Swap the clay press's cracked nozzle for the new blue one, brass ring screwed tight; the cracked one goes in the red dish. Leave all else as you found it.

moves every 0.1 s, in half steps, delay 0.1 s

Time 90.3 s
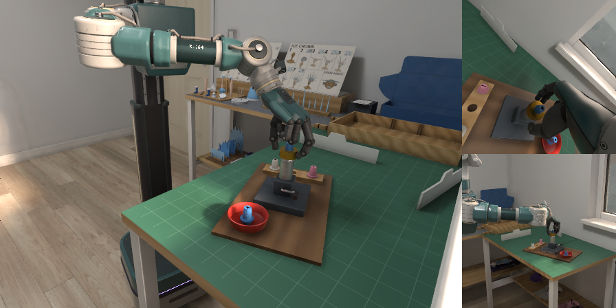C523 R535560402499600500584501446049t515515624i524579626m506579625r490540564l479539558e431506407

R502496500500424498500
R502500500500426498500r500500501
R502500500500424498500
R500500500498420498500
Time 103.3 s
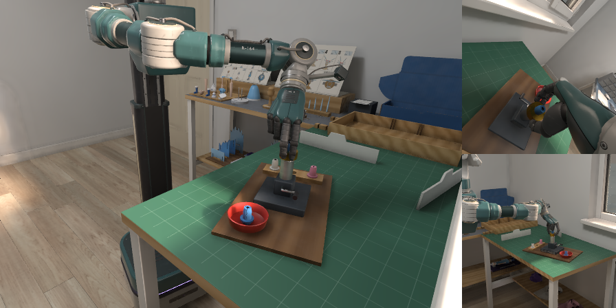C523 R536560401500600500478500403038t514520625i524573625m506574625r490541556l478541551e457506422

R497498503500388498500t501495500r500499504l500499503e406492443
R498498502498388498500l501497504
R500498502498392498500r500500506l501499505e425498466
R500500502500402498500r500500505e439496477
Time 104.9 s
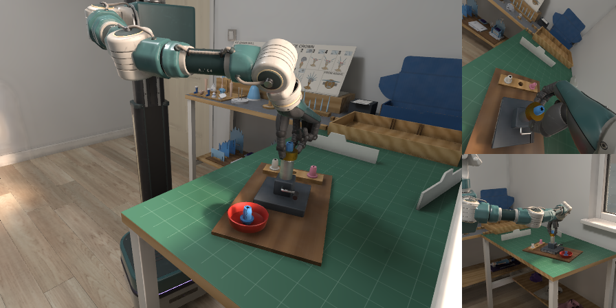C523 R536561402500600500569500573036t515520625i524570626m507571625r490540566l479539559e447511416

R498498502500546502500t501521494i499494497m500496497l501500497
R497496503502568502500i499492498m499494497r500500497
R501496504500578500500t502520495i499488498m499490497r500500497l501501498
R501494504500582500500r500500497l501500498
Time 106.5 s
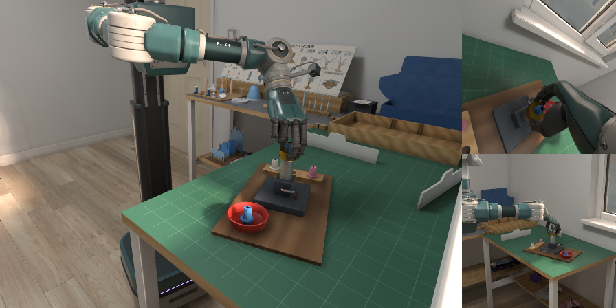C523 R536561401501600500512500401033t514522624i524571625m506570625r490542556l478542552e449503415

R499500504501594504500
R499500504501572504500t503515497i499493499m500495499
R499500506502540502500t501504500i500498500m500498500
R499500506502508500500t500499500i500501500m500501500
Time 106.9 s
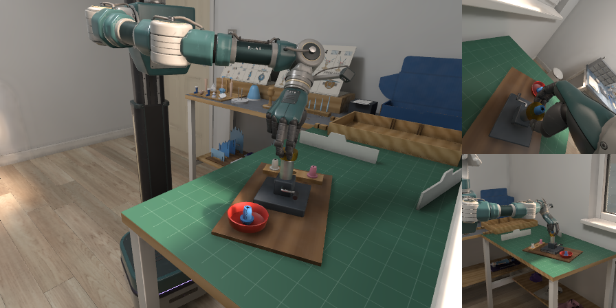C523 R536560401500600499447500415034t513522624i524570625m505571625r490542556l478542551e466506430

R497500503502472500500t501498500i500501500e477494475
R497500503502440500500t501498500i500502500m500501500
R497500503500412500500t501498500i500502500m500502500e427488431
R497500503500396500500t500494500i500506500m500506500r500499502l500499502
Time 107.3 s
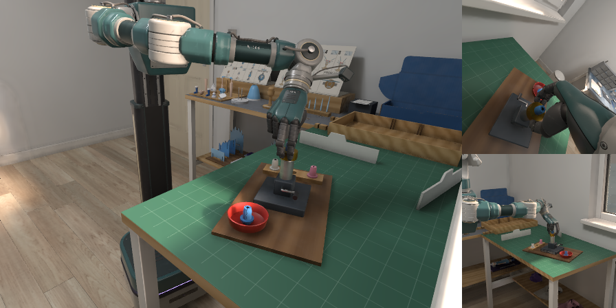C523 R536560401500600499462500407038t514520625i524573626m505573625r490542556l478542551e461505426

R497498503500390498500t501495500m501507500r500499504e409490436
R497498503500390498500m501504500l500498505
R497498503500388498500i499501500r500499506l500499504e413496455
R500500502500392498500r500499505
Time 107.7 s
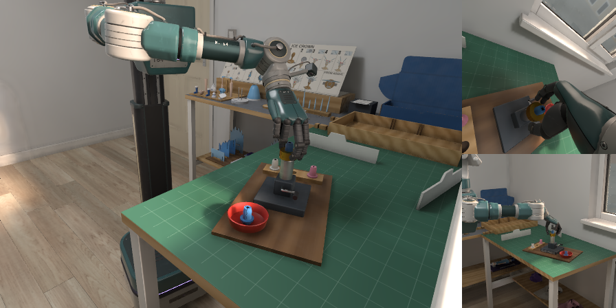C523 R536560402500600499540500408049t514515625i524578626m506579625r490541559l478540554e443502412

R502496500501404496500r500499505l501500502e443496478
R502498502501414496500r500500502l501500502
R502498500500420498500r500500502
R500500500500424498500l500500502e492520498
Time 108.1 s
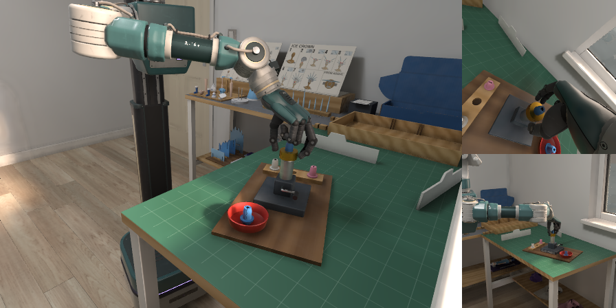C523 R535560402500600500591500460049t515514625i523578626m506579625r490540565l479540558e430501406

R500500500500426498500
R500500500500426498500
R502500502500422498500
R502502502498418498500t500501500i500499500
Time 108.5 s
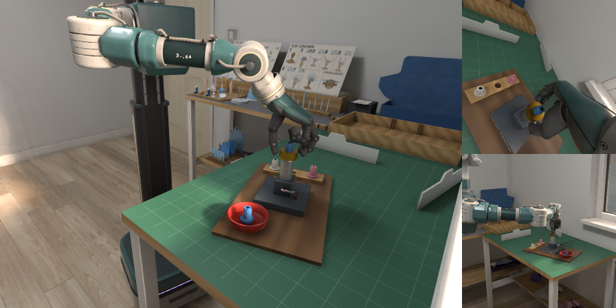C523 R535561401499600500599501515049t515514625i523578626m506579625r490540566l478540559e430507407

R501502504498420498500t500506500i500494500m500494500
R501502504498426500500t500512500i500488500m500488500
R501500504498448500500t500509500i500492500m500491500
R501500506500476500500t501505499i500498499m500499499r500500499
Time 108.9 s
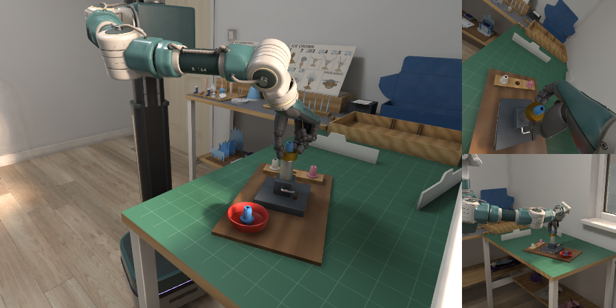C523 R536561401500600500574500567039t515519625i523573626m506574625r490540566l478540560e444511414

R497500503t501514496i499497498m500499498r500500497l501500498
Rt501521495i499493498m500495498
Ri499492498m500493498r500500497l501500497
Rt501519496i499489498m500491498r500500497
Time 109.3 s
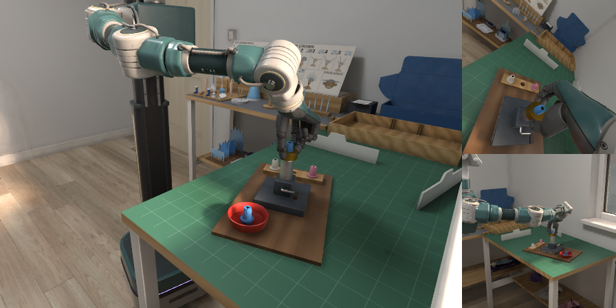C523 R535561401500600500567500575035t515522624i523572625m506572625r490540564l479540558e449510416

Rr500500497l500500498
Rr500500497l500500498
Rr500500497l500500498
hold
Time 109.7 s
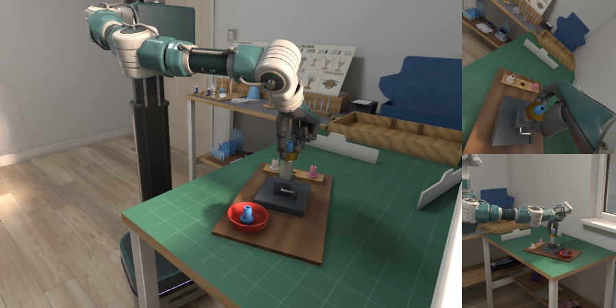C523 R536561402500600500567500575034t515522624i524571625m506571625r490540561l479540555e449510416

R501498504t501520495r500501497l500501498
R501498504500518500500e480498488
R501496504500548500500
R499496504500568500500i499491498m499493498r499501499l500501498
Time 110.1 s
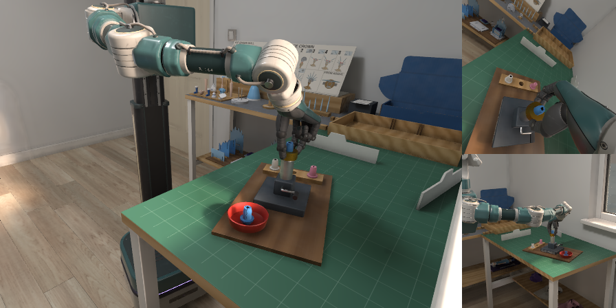C523 R536561402499600500578501563034t514522624i524571625m507570625r490541557l478541553e442510412

R500496502500576500500
R500496502500578500500e444474474
R501494504502576500500t503520495r500502499
R501494504502574500500
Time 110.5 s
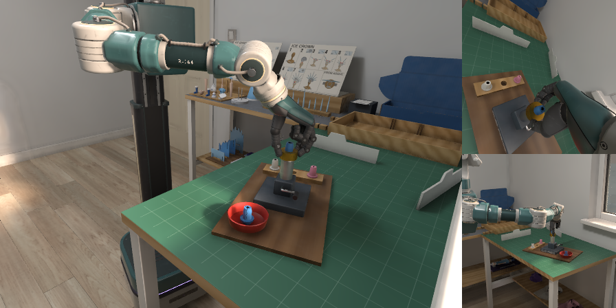C523 R535561402500600499598500518034t513522624i524571625m506571625r490541557l478541551e432508407

R501496504502574500500e495478495
R501496504502576500500e506504501
R501496504502582502500
R501498504502588502500
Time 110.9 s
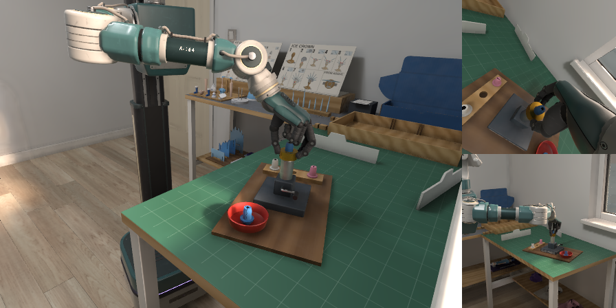C523 R535561402500600500593500463034t513522624i524571625m506571625r490543556l478542551e429503406

R499498504499600504500t505520495
R499498504501608504500
R501498504501612504500e589502543
R499498504501614504500
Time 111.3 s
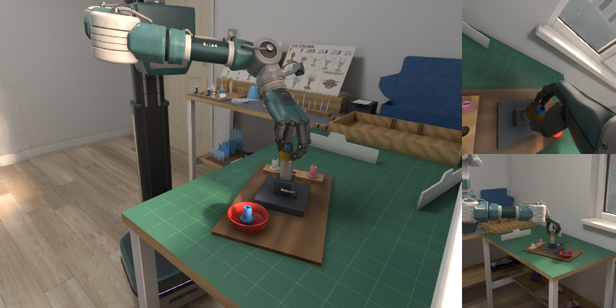C523 R536561401501600501543500410034t514522624i524571625m506571625r490543556l478542551e439503410

R499498504501614504500
R499500504501610504500
R499500504501594504500e588504578
R499500504501572504500t503514497i499493499m500495498
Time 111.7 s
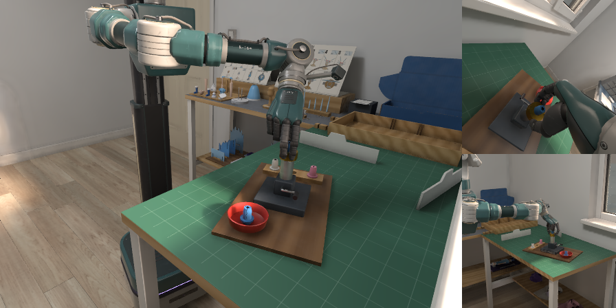C523 R536560401501600499464500407034t514522624i524571625m505571625r490543556l478542551e458506423

R497500503502540502500t501504500i500498500m500498500
R497500503502508500500t501499500i500501500m500501500
R497500503502472500500t501498500i500501500
R497500503502440500500t501498500i500502500m500501500
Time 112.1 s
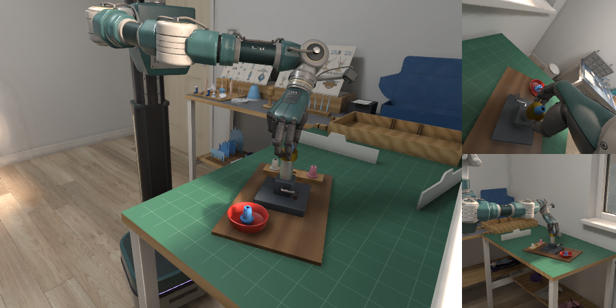C523 R536560401501600499446500416037t513521624i524572625m505573625r490543556l478542551e466505431

R497500503502414500500t500498500i500502500m500502500
R495500503500396500500t500494500i500506500m500506500r500499502l500499501e413488428
R495500505500390498500t501495500m501506500r500498504l500499503
R497498503500388498500m501504500r500499503e409494446
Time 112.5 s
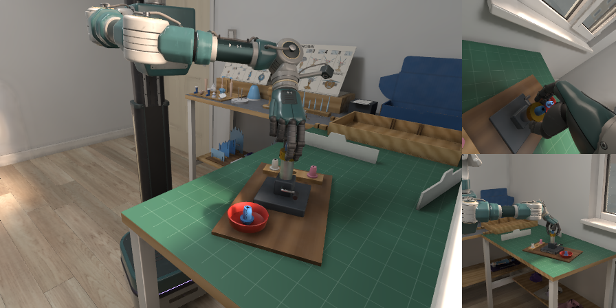C523 R536561401500600499510499401045t514517624i524576625m505577625r490542557l478541551e452504418

R500498502500388498500t501499500m501501500r500499506l501499505
R499500504500392498500e425502468
R499502504500404498500r500500504l500500503e443498478
R502498500501416496500r500500502l500500502e464494486
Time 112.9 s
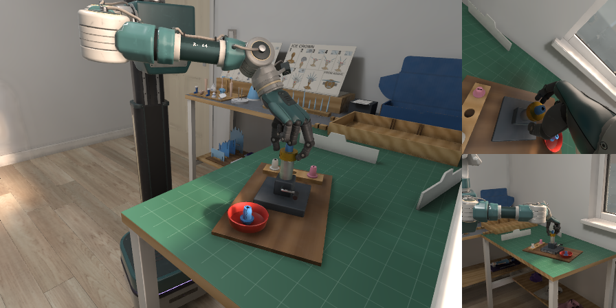C523 R535561402499600500580500439049t515515624i524579625m506579625r490541563l479540557e434503408

R502498500501422496500r500500502l500500502
R502498500500424498500
R500500500500426498500
R500500500500424498500r500499501
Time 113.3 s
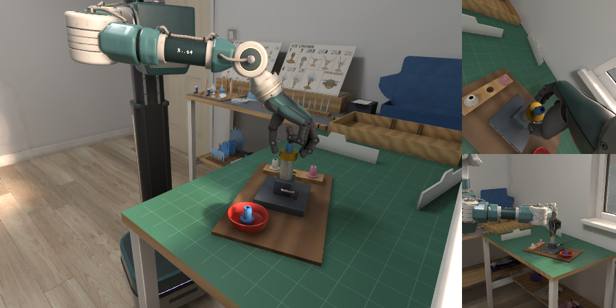C523 R536561402499600500600501494049t515515624i524579625m506579625r490541565l478540559e429504406

R500502502498422498500l501499501
R501502504498418498500t500501500i500499500m500499500
R501502504498420500500t500506500i500494500m500494500
R503502505498426500500t500512500i500488500m500488500
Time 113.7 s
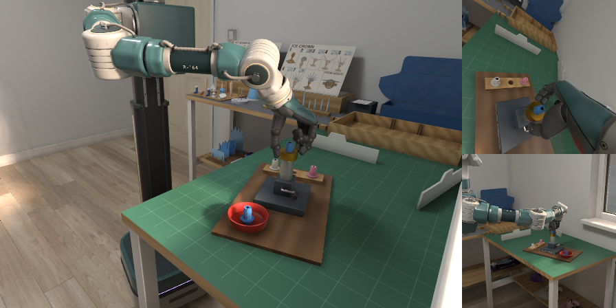C523 R536561402500600500586500551048t515515624i524578625m506579625r490540566l479539560e436511409

R501500504500448498500t500505500i500495500m500495500
R499498504500476500500t501506499i499498499m500498499r500500499l500500499
R498498502498512502500t500513497i499497499m500498498r500500497l500500498e490496492
R500498502498546502500t501520495i499492498m499493497l501500497
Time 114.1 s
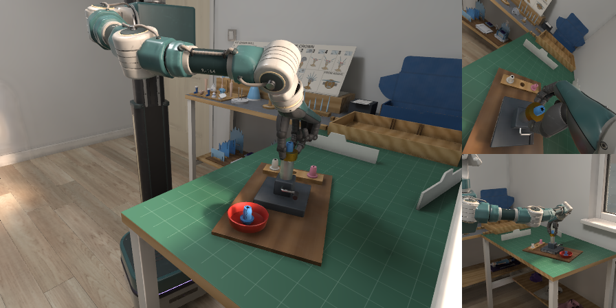C523 R536561402500600500568500574037t516520625i524572625m506572625r490540566l479539559e449510416

R497496503500568500500r500500497
R499496504500576500500t502520496i499489498m500491498r500500497l501501497e429490467
R501496504500578500500t503519496r500500497
R501494504502578500500r500500497l500500498
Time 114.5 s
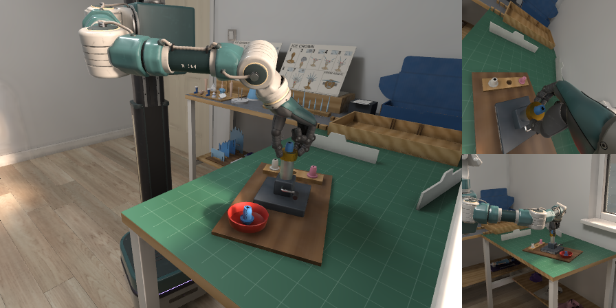C523 R535561402500600499595501532034t514522624i524571625m506571625r490540562l479539556e434510409

R501496504502574500500r500500497l500500498
R501496504502572500500e495476495
R499496506500578502500t505520495r500501497l500501498e502514502
R499498504500584502500e518540510
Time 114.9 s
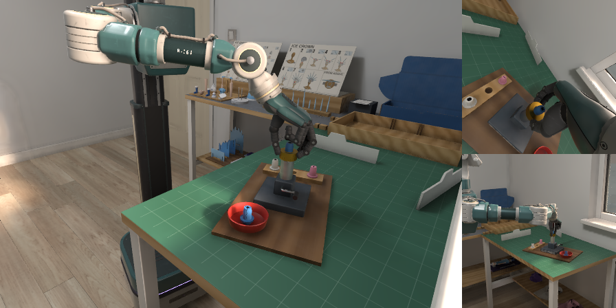C523 R535561401500600500597500477034t513522624i525571625m507571625r490540559l479540553e429504406

R501498504502592502500
R501498504501602504500m499491497r499501499l500501499
R501500504499610504500
R501500504499612504500
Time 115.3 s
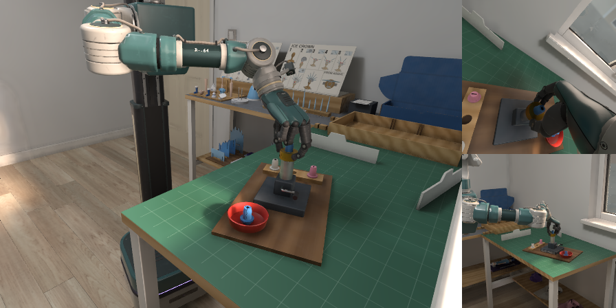C523 R535561401501600500550500413034t515522624i524571625m506570625r490541557l478541552e439509411

R499500504501612504500r500502499l500501499e597500555
R499500504501614504500
R499500504501608504500e601494575
R499500504501592504500e589484574
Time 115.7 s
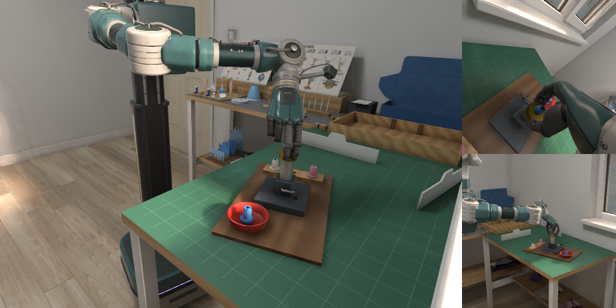C523 R536561401501600500479500402033t515522624i524571625m506570625r490543556l478542551e454509420

R499500504501570504500
R499500504502538502500
hold
hold
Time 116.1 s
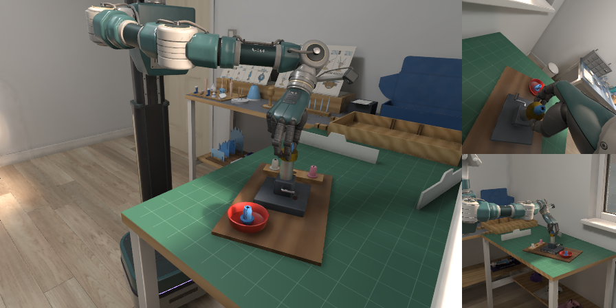C523 R536560401501600499442500419033t514522624i524571625m506570625r490543556l478542551e467507432

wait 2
Rt504513497i498493498m500494498
R499500504502496500500t501503500i500498500m500499500
R499498504502472500500t500499500i500501500m500501500
R499498504502442500500t500499500i501501500m500501500e452494449
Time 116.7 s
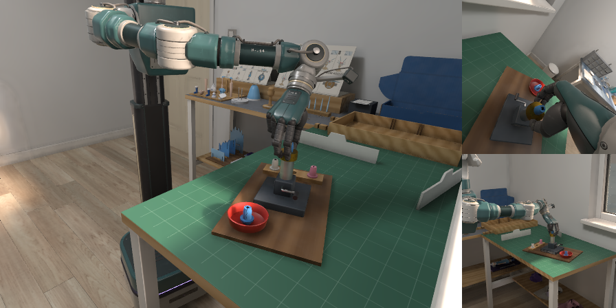C523 R536560401500600499445499417035t514521624i524572625m505571625r490543556l478542551e467507432

R499500504500414500500t500498500i500502500m500502500
R497500503500396500500t500498500i500502500m500502500
R497498503500390498500t500494500i500506500m500506500r500499502l500499501e406490433
R498496502500390498500i500505500m501506500r500497503l501497503
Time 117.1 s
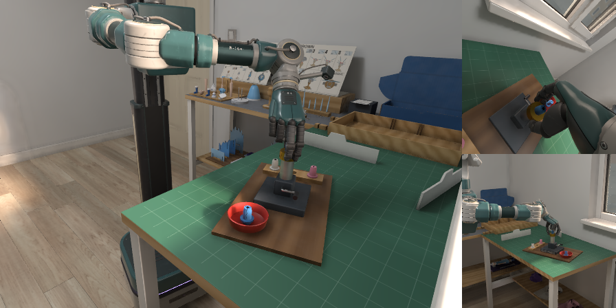C523 R536561402500600499508499400040t514519625i524574625m505574625r490543556l478542551e453506418

R498498502500390498500t500496500m501504500r500498506l500499504
R500500502500390498500i499501500r500499504l500499503e424500465
R500498502501400496500t501500500r500500503l500501504e442492475
R502496500501412496500r500500502l501499504
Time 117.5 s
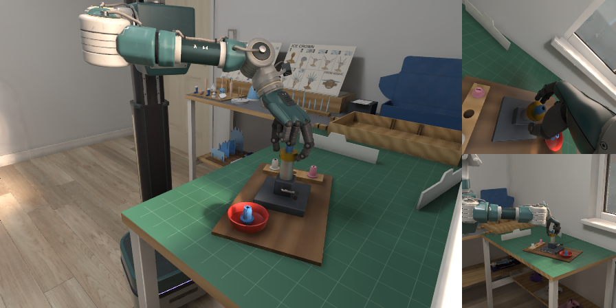C523 R535561402499600500579500438049t514514625i524578625m506579625r490540561l478540555e434505408

R502496500500418498500r500500502l501499504e481506494
R502498500498422498500r500500502
R500500500501426496500r500500502
R500502500500426498500r500500502
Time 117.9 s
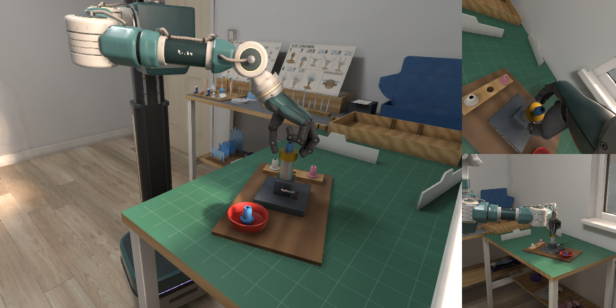C523 R535561402499600499600500495049t515514624i524578625m506579625r490540564l479539559e429505406

R502500500500422498500r500500502
R502500502498418500500t500501500i500499500
R501502504498420498500t500506500i500494500m500494500
R501502504498426498500t500512500i500488500m500488500
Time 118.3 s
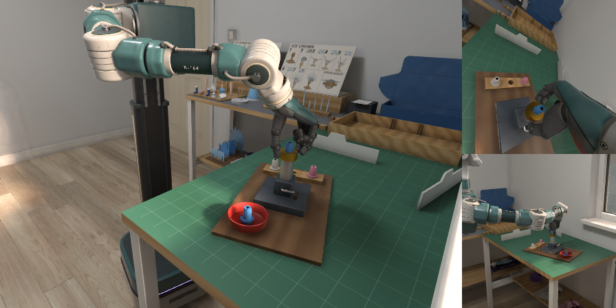C523 R536561401500600500586500551049t515515624i524578625m506579625r490540566l479539559e436512410

R499500504498448500500t500512500m500488500
R499498506t500505499i500498499m500499499
R499498504500512502500t500513497i499496498m500499498r500500497l500500498e489496496
R498498502500542500500t501521494i499493497m500496497l501500497
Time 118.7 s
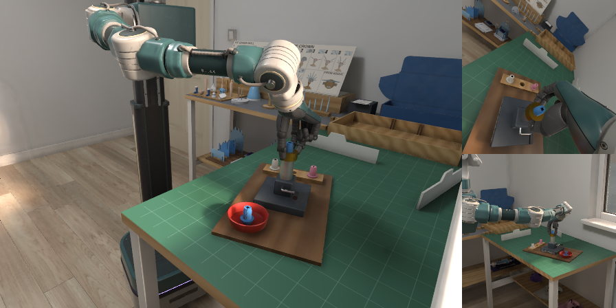C523 R536561402500600500568500573036t515520625i524571625m506571625r490540566l479539559e448511416

R498496502500564500500i499492498m500494498r500500497
R499496504500576500500t503520495i499489498m500492498r500500497l501501497e432490465
R501494504500580500500m500491498r500500497
R501494504502578500500l500500498
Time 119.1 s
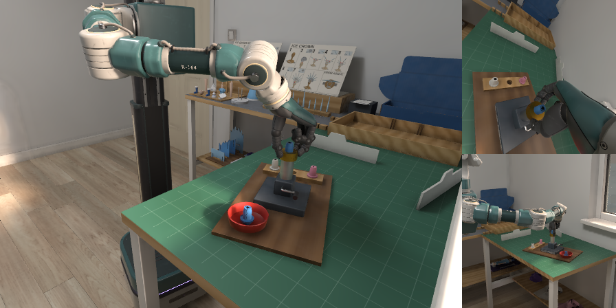C523 R535562401500600499595500533034t514523624i524572625m506572624r490540562l479540556e435511409

R501496504502574500500r500500497l500500498e478476489
R501496506502576502500e490502498
R501498506502580502500t504520495r500501497l500501498e503536507
R501498504502584502500e518538512
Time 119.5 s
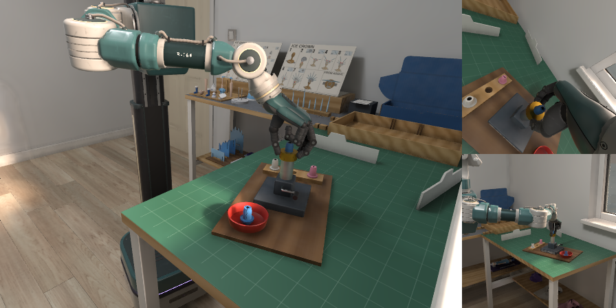C523 R535561402500600500597500476034t514523624i524571625m507571625r490540559l479540553e428507406

R499498504500580502500
R501498504500568502500t505519495r499501499l500501499
R501498504500542502500
hold
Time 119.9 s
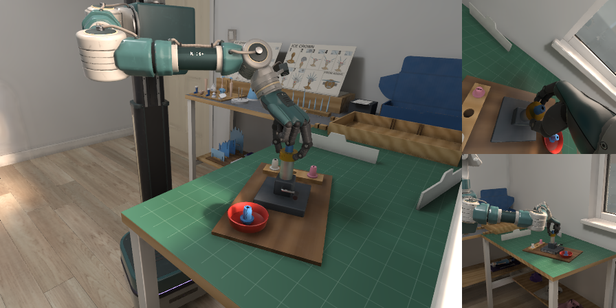C523 R535561402501600500572499430034t514522624i524571625m507571625r490541557l478541552e433512408

R500496502500504502500t505520495r500501499l500501499
hold
R501498504
hold
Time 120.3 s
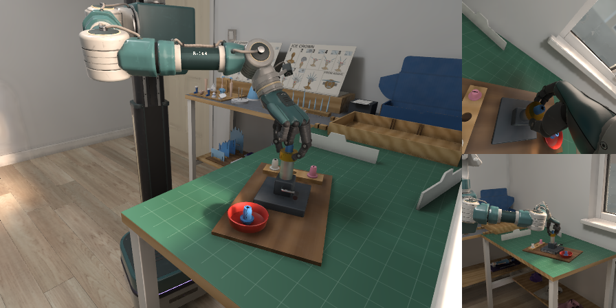C523 R535561401500600499569499428034t516522624i524571625m507571625r490542556l478542551e434512409

hold
R501498504502508500500t504524493i498487497m499490497r500501500
R503498505502518500500t505536486i497480494m499484494
R503498505500526502500t505539484i497479493m499483493
R501498504500532502500t506541483i497478493m500482493
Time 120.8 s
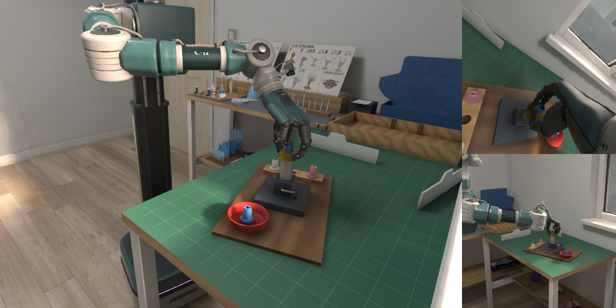C523 R535561401501600500565500424033t516522624i524571625m506570625r490543556l478542551e435512409

R501498504500536502500
R501498504502538500500i497478493
R501498504502538500500
R501498504500538502500
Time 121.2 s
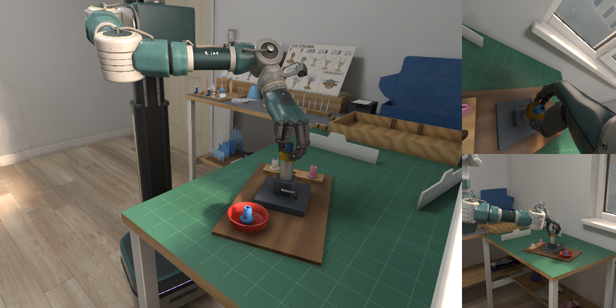C523 R536561402501600500543500410032t515523624i524571625m506570624r490543556l478542551e441513412

R501498504500538502500e537496520
R501498504500538502500
R499498504502538502500
R499498504502538502500
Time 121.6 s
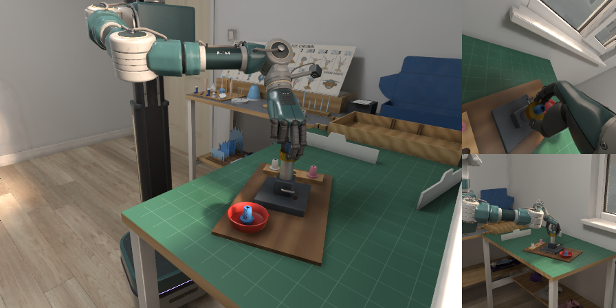C523 R536561402501600499517499401032t515523624i524571625m506570625r490543556l478542551e447512416

R499498504500538502500e536488522
R499498504500538502500e536478522
R500498502502538500500
R499498504502538500500
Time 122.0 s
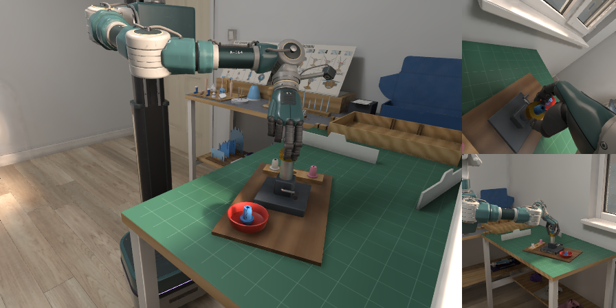C523 R536561402500600499489499401032t514523624i525571625m506570625r490543556l478542551e454510420

R499498504500538502500e537488530
R499498504500536502500e537482530
R497498503502528500500t511540483i496478493
R497498503502520500500
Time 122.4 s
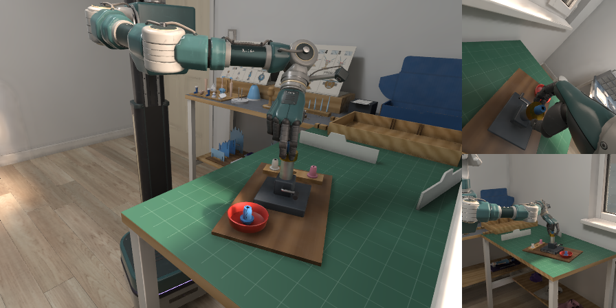C523 R536561402500600499463499407032t511523624i525570625m507571625r490543556l478542551e461508426

R497498503500516500500
R498498502500496500500t513540483m498480493
hold
hold
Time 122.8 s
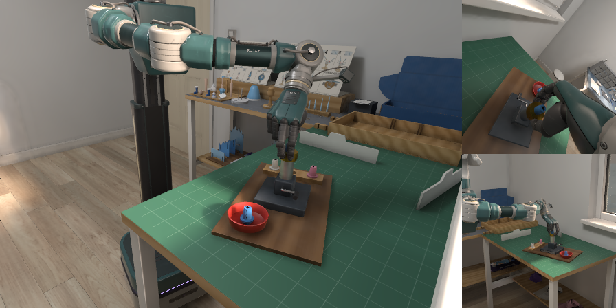C523 R536561402500600499456499410032t512523624i525570625m507571625r490543556l478542551e463508427

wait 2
Rt506526492i497486496m500488496
Rt501505500i499498500m500498500
Rt500499500i500501500m500501500
Rt500499500i500502500m500501500
R497500503t500499500i500502500m500502500
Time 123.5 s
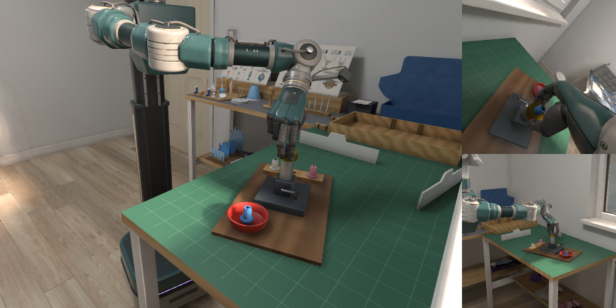C523 R536560401500600500458500409035t515521625i525571625m505572625r490543556l478542551e462508427

Rt500498500i500502500m500502500
Rt500492499i500507500m500507500r500499502l500499502
Rt500494499i499507500r500497504
Rt500497500i499504500m501503500r500498506l501498505
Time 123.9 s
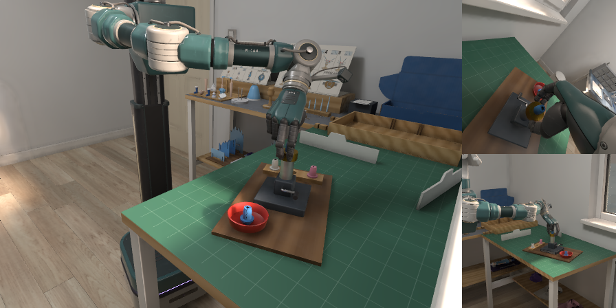C523 R536561402500600500458500409046t515516624i525577625m505577625r490542557l478542552e462508427

Ri499500500r500499504l501497504
R500488502t500496500i500503500m501504500r500500502l501498505
R500462502t500491500i500509500m500510500r500500502l500499504
R497438503497492497500t500490500i500510500m500510500r500500502e491458484
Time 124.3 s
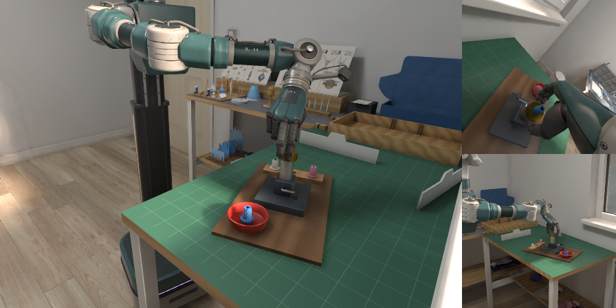C523 R536559402500600500458500409053t515513624i524580625m506580625r490541562l479539557e462508427

R492430507489472494500m500507500r500500502e461448461
R483432513484454490500r500500502e436454444
R469438520482446488500r500500502e421462438
R457444528482444488500
